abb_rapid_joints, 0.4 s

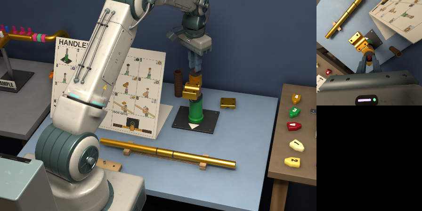R joints 13 45 1 79 -1 56 22, 652 -135 1016, 0 0 -100, 57 82 0, 18. Torso joints 608. Base. Camera -552 -460 1860, 73 28 -63, 31 -95 -6
MoveAbsJ [13.3,44.7,0.9,78.8,-0.9,56.5,22.4], vmax, fine, tool0;
g_MoveTo 17.5;
Set_torso [607.6];
Set_base [0.0,0.0,0.0];

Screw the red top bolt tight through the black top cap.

MoveAbsJ [22.1,45.4,15.0,79.1,-12.7,56.9,-26.4], vmax, fine, tool0;
